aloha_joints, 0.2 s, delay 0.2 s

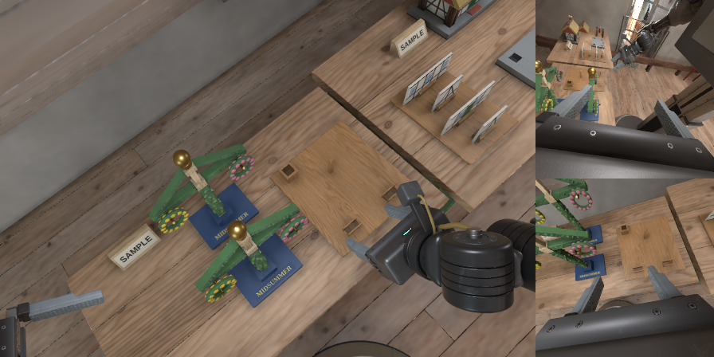R joints 20 46 -67 142 8 -88 -119, 387 -197 973, 62 9 -78, 14 -99 -1, 78. L joints 47 58 -39 120 -62 35 -120, 401 184 1163, -17 -90 -40, -98 15 9, 110. Torso joints 867. Base. Camera 276 -25 1594, 42 -11 -90, -51 -85 -13
[0.823, 1.015, -0.687, 2.088, -1.079, 0.602, -2.095, 1.00, 0.341, 0.802, -1.170, 2.477, 0.133, -1.535, -2.084, 0.71, 0.867, 0.000, 0.000, 0.000]

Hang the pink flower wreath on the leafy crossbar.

done
